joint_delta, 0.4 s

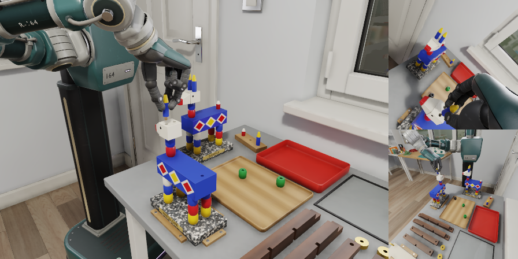R joints 117 62 -104 93 133 -76 -55, 501 -206 261, 1 1 -100, 10 100 1, 4, tips 15 39 124, 24 59 125, 6 57 125, -10 43 56, -22 42 51. Torso joints 565. Camera 876 -628 457, -53 74 -41, 82 58 -1

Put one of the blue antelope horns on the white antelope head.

R480516504509504521481496t500510496i499495498m500495498r500500500l501499501
